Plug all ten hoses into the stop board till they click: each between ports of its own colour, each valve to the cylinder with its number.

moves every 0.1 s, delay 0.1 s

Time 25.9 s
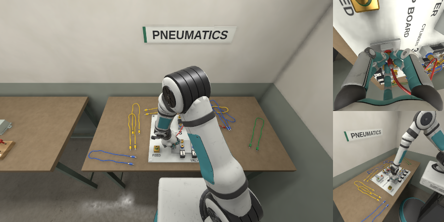C550 R514711358528595516582468548024t500486643i517496645m513517646r484518645l482495645e516556317

Rt500493502i504497501r501501501l497498501
R500498499t500494502i503498501m501503501r500501501l497498501
R498491497t500493501i506498501m503505501r498503501l494498501
R495482495t500491501i508497501m505508501r496506501l491497501
R490472493t500492500i508497500m504507500
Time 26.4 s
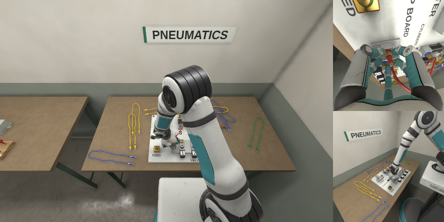C550 R513708357528595516582468548037t500474646i525492646m515521647r483522646l476492647e516555316

R485465490i505498500r498503500l495498500
R482463488
R480463487
R482463488
R485464490
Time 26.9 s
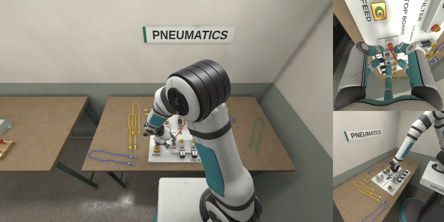C550 R504689352528595516582468548049t500467646i531490646m519527647r481526647l469490647e519543302

R490472493
R494481495
R498490498
hold
hold
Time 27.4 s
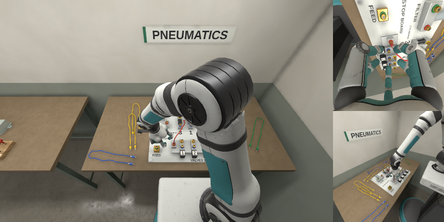C550 R499678349528595516582468548049t500467646i531490646m519527647r481526647l469490647e523537293

hold
R510496504499497500500t500501500i499500500m499498500r501498500l502501500
R521493510498494499500t500505500i495502500m497495500r503496500l505502500
R535490517496489499500t500508500i492503500m495493500r505493500l508503500
R545489524494483499500t500510500i490503500m494491500r506491500l510504500
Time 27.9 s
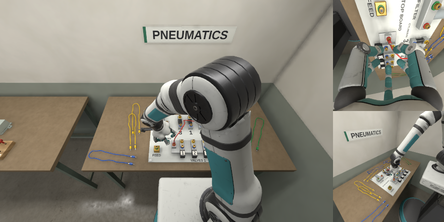C550 R505676353528595515578468554044t500470646i529491647m517524647r482524647l472491647e525536293

R550492527492478498500t500510500i490503500m497495500r506492500l505502500
R551495528491475498500t500505500i495502500m497495500r504495500l506502500
R550497527492474498500m499498499r502498499l502501499
R549498526492473498500t500507496i489504494m492489494r507490494l513504494
R546499524491472498500t500501500i498500500m499499500r501499500l502500500
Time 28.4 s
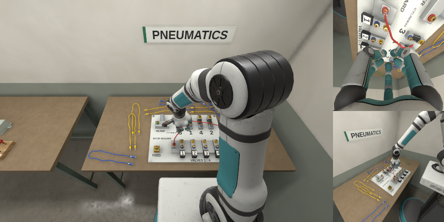C550 R532673368524596512545478586024t500480646i519494647m512516647r489516646l481494647e537535296

R545499524492472498500t500504498i493502497m496494497r504494497l507502497
R544499524492472498500t500510494i486504491m491488491r509488491l514504491
R543499523492471499500t500498502i503499502m501502502r498503502l497499502
R543499523492471499500t500500501i499501500m499499500r501499500l501501500
R544499523492470499500t500497502i503500502m502503502r498503502l497500502
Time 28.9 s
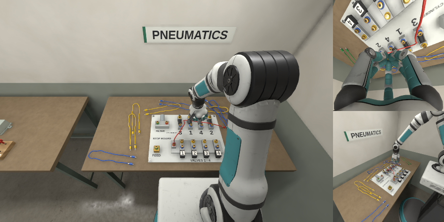C550 R556673382520598508494494600010t500485644i511496644m507510644r493510644l488496644e547538305

R544500523492470500500t500498501i505499502m503504502r497504502l495499502
R545501524492470500500
R547505525493468500500
R548511525493467500500t500499501
R547520525493468501500
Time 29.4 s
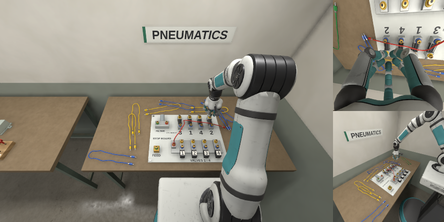C550 R581675396517599503439507579019t500482646i517495646m511514646r490514646l483495646e558546315

R544529524493469501500
R540538521494471501500
R535543519495473501500t500498499i502499500m501502500r499502500l498499500
R531543516496476501500t500495499i505498500m503505500r497505500l495498500
R527540514497481501500t500494500i506498500m503505500r496505500l494498500
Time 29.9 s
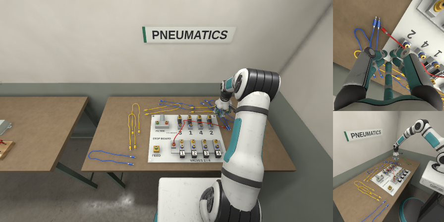C551 R603695408513599499407512534022t500481646i518494646m511515646r489515646l482494646e571566331

R520530510498487501500
R512519507500492500500
R506508503
hold
R499499499500500500500
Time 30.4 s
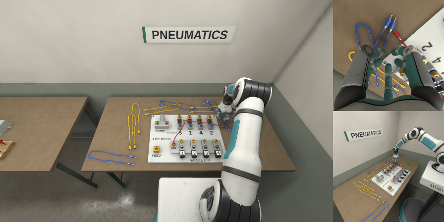C551 R611707412512599498402512517033t500476647i523492646m514520646r486520646l477492646e577581338

R499499499
hold
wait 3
R499499499
hold
hold
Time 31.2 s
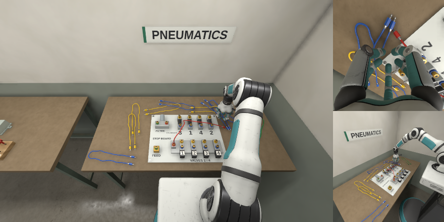C550 R611707412512599498402512517033t500476647i523492646m514520646r486520646l477492646e577581338

hold
R502502491502501506500t500496500i504499500m503503500r498503500l497499500
R504505483504503514500t500493500i507498500m505506500r496506500l493498500
R506506479506504520500t500491500i509497500m506508500r495508500l491497500
R507507478507505525500
R507508478508505527500
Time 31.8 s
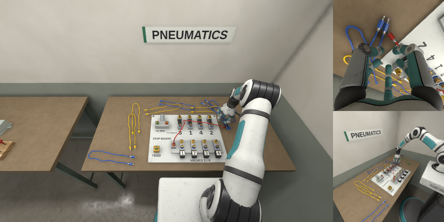C550 R612709407494600503402493521044t500470647i529491646m518524646r483524646l471491646e584580334

R506511479507505528500
R506515482506505527500
R505519484505504524500
R502518490504503515500
R500515496
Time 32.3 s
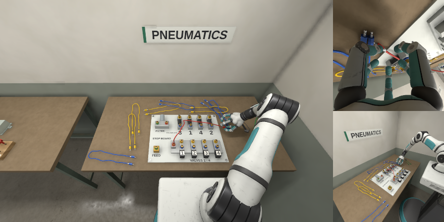C550 R614716397448584517420445525052t500466647i533489646m520528646r480528646l467489646e602593329

R499510499500500500500
R500507499
R506503500
R513501501
R517499502
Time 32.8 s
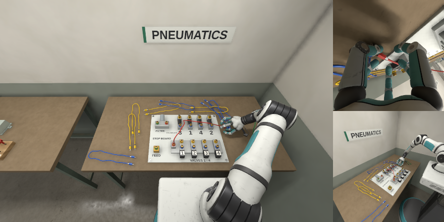C550 R615722397444581519423441526052t500466647i533489646m520528646r480528646l467489646e604599328

R516497503t500502500i499500500m499499500r500499500l501500500
R508490501t500505500i496501500m497496500r502496500l504501500
R502482500i493502500m495493500r504493500l508502500
R499485499t500505500m497496500r502496500l506502500
Rt500505500m497496500r503496500
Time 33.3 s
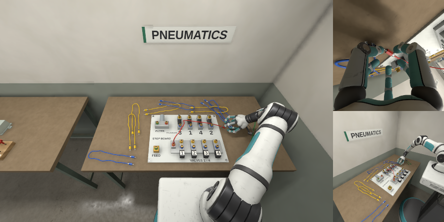C550 R621718398444581519423441526045t500470646i530490646m518525646r482525646l470490646e606601327

Ri496501500m498497500r503497500l504502500
Rt500504499i494502498m496494498r504495498l506502498
R499498499t500501500i500500501m500499500r501500500l501500500
R499490500500499497500t500502499i498501499m499498499r501498499l502501499
R498481500499498493500t500511495i486505493m491488493r509488493l514505493
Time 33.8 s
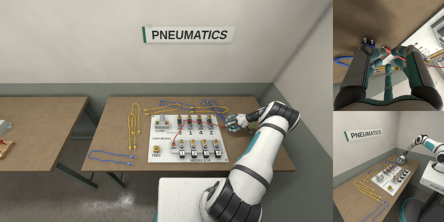C550 R621717398444581519423441526032t500476646i523492646m514519646r486519645l477493645e606599327

R495469501498496485500t500500501i500500501m500501501r500500501l499500501
R491460503496495478500t500502500i496501499m498497499r502497499l503501499
R483459508494493472500t500494503i507498504m505507504r495506504l493497504
R475468513493491469500m503504502r497504502
R473493516493491470500
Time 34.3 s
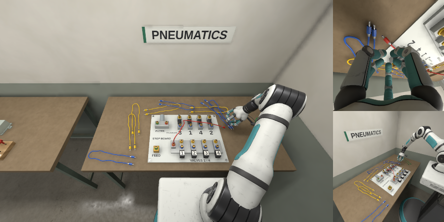C550 R618701400472596510407471521025t500479646i519494645m512516645r488516645l481494645e592576327

R476517516493492475500
R484524511495495483500t500499500
R493519505497498491500l499500500
R498509500499499496500
hold
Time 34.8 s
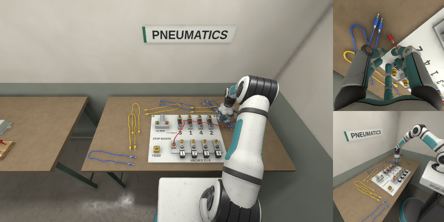C551 R610706406511599499401511510032t500476647i523493647m514519646r486520646l477492646e577576335

hold
hold
hold
R503506495
R507513491
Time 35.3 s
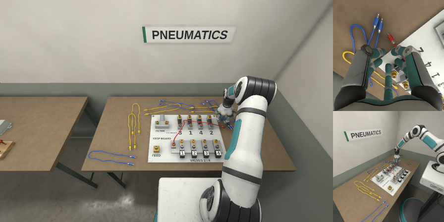C550 R609707406512599499401512510033t500476646i523493647m514519646r486520646l477492646e576576335

R509519489500499500500
R510522488
R509525489
R507525492
R504520495
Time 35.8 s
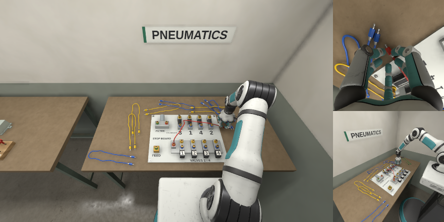C550 R614721401512599499401512509033t500476647i523493647m514519646r486520646l477492646e581584337

R501513497
R500508498
R499505499
R500503500
hold
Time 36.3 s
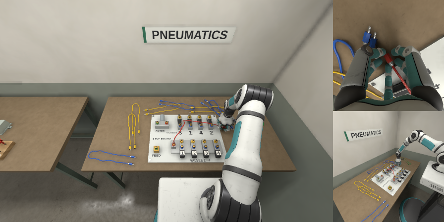C550 R615726400512599499401512509033t500476647i523493647m514519646r486520646l477492646e582587338

R500500499
Rt500502500i498500500m499499500r501499500l501501500
Rt500505500i495501500m497497500r502497500l504502500
hold
Rt500505500i495502500m497497500r502497500l505501500
Rt500499500i495502500m498496500r502497500l505501500
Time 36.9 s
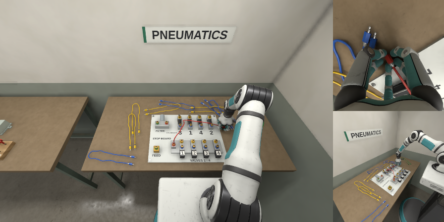C550 R615726400512599499401512509026t500480647i519494647m512517646r487517646l480494647e582587338

Ri495502500m498496500r502497500l505501500
Rt500497500i495502500m498496500r503497500l505502500
Ri494502500m497496500r503497500l505502500
Ri498500499m500501500r500501500l505502500
Ri499500499m500501500l505502500
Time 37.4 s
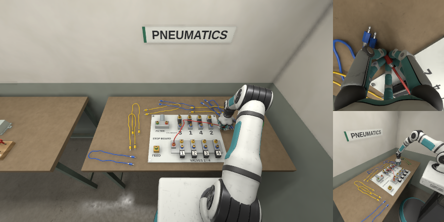C550 R615726400512599499401512509021t500478647i513496648m510513647r490514647l486496647e582587338

Rt500503499i495502497m497497498r502497498l504501497
Rt500506497i490504495m494493496r505493496l508502494
R500499499t500507497i488504494m494492495r506492496l508502494
R500496499t500505498m495493496
R500494499i490502495m497494497r503496498l509502496
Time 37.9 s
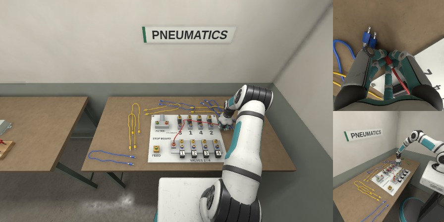C551 R615726400512599499401512509015t500481646i512497647m508511645r492511645l487497646e582587338

R500492499
R500491499i489501495r503495497l509502495
R500491499i489501494m496494496r504495497
R499492499500499500500t500505498l510501495
hold
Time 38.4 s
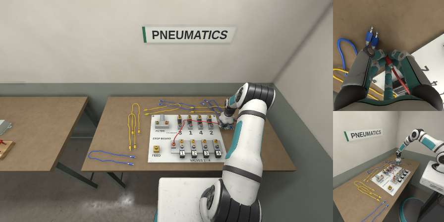C550 R615722400512599499401512509015t500480646i512497647m508511646r492511645l487497646e581584337

Rt500505497i488502494m496494496
Rm496493496r504495496l510502494
Ri488501493r504494496l511502494
R500498499t500508496i484503491m494490494r506491494l514502492
R500497499t500516492i474506482m488482486r512483487l524505484
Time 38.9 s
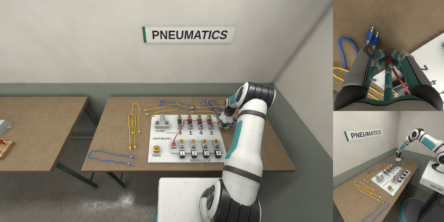C550 R615721400512599499401512508015t500481646i512497647m507510645r492511645l488497646e581584337

R500496499t500523485i466509471m482474476r518476477l533508473
R500495499t500523484i465509469m482474475r518476476l534509472
R500494499t500524484i465509469l534508472
R500492499i465509469m483475475r517476477l534508472
R500489499i464509468r517476476l534507472
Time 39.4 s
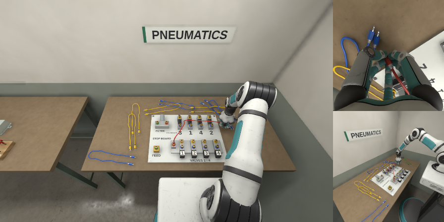C550 R615719400512599499401512508010t500482645i510497646m506508644r493509644l488497645e581582336

R500485499
R500484499
R500486499
R500488499
R499493499
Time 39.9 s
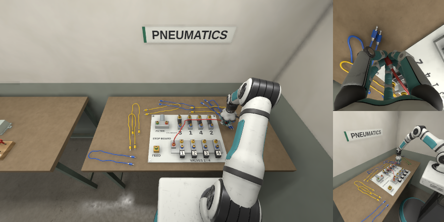C550 R615712400512599499401512508010t500482645i510497646m506508644r493509644l488497645e580577335

hold
R500499499t500524483i464508468r517476477l534506472
hold
hold
hold
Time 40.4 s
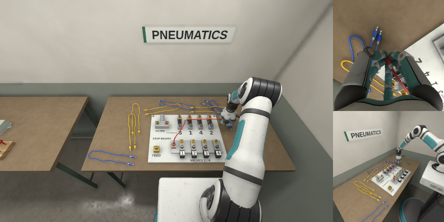C550 R615711400512599499401512508010t500482645i510497646m506508644r493509644l488497645e580576334

hold
Rt499519488i469506475m487480483r513482484l529503480
Rt499513492i475503483m492487490r508488491l521501487
Rt499509495i481501488m496492495r505493496l516499492
Rt499507496i484500491m498495497r502496498l512498494
Rt499506497i487500493m500497499r501498499l510498496
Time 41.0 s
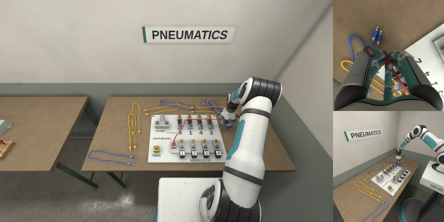C550 R615711400512599499401512508012t500481645i511496646m506509645r492509644l488496646e580576334

Rt499505498i490501495m500498500r500499500l508498497
Rt499504499i491501496m501499500r499500500l507499498
Rt499508496i487502492m497494496r503495496l514501492
Rt499516490i475505482m489483486r511484487l525504483
Rt499525483i465509469m483474474r518474475l535507470
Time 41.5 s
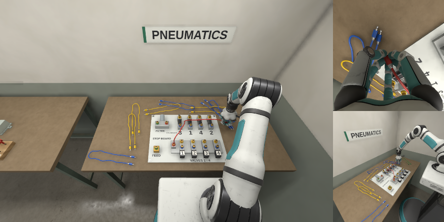C550 R615711400512599499401512508015t500480646i511496647m507510646r491511646l487496647e580576334

Rt499525483i464509468m483474474r518475476l536507469
Rt499525483m484475476r517476477
Rt499525483m484476477r516477478l534506472
hold
Rt499521486i468507474m487480482r514481483l531505477
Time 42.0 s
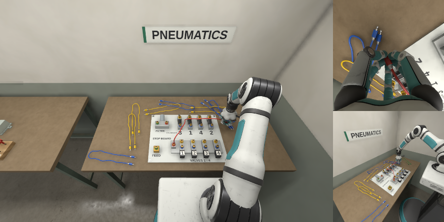C550 R615711400512599499401512508010t500482645i510497645m506508644r493508643l488497645e580576334

Rt499515491i474504482m491486490r509487490l524502485
Rt499511494i480502488m496492495r505492495l518500490
Rt499508496i484501491m498495498r503496498l514499494
Rt499506497i487500493m500498499r501498499l511498495
Rt499504498i490500495m501499500r500499500l509498497
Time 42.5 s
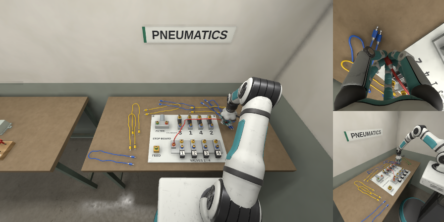C550 R615711400512599499401512508012t500481645i511496646m507509645r492509645l487496646e580576334

Rt499503498i491500496m502500500r499500500l507498497
Rt499502499i493500496l506499497
Rt499510494i483503489m495490493r506491493l518502488
Rt499519489i471507479m484479481r514480483l530505479
Rt499525483i464509468m479473472r519474474l537507469
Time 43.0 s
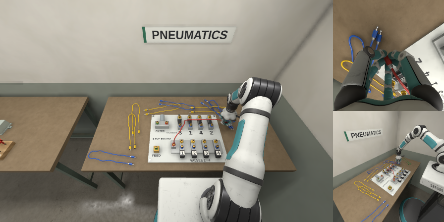C550 R615711400512599499401512508013t500481645i511496646m507509645r492510645l487497646e580576334

Rr518476476
Rt499524483m482476475r517477477
Rt499524483m483476476r517478478l535506471
Rt499524483
Rt499524484
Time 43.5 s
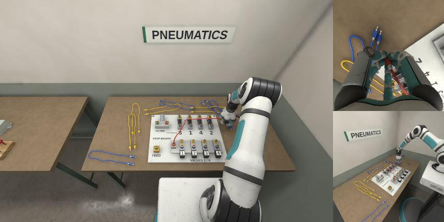C550 R615711400512599499401512508009t500482645i510497645m505507643r492508644l488497645e580576334

Rt499520487i469507475m486480481r514481483l531505477
Rt499514492i476504484m491486489r510488491l524502485
Rt499510495i482502489m495491494r506494496l518500490
Rt499507496i486501492m498495497r503497498l514499493
Rt499505497i489500494m499497498r502499499l511498495
Rt499504498i491500495m500498499r501500500l509498496
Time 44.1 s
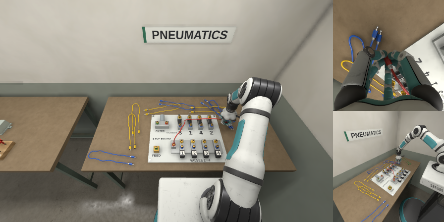C550 R615711400512599499401512508012t500481645i510496646m506509645r492509645l487496646e580576334

Rt499503499i492500496m500499499r500501500l508498497
Rt499502499i493500497r499501500l507499497
Rt499510495i483503490m494490493r506491494l518502489
Rt499518488i472507479m486479482r514480483l530505478
Rt499525483i464509469m482473473r519474475l537508468
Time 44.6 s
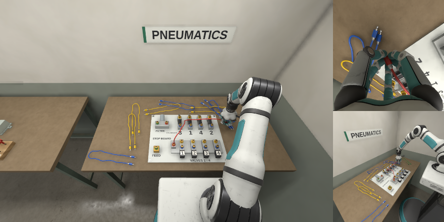C550 R615711400512599499401512508012t500481645i511496646m507509644r492510645l487496646e580576334

Rt499524484i465509469r517476477
Rt499524484m483476476l537507469
Rt499524483l535506471
Rt499524483m484476476
R500502499
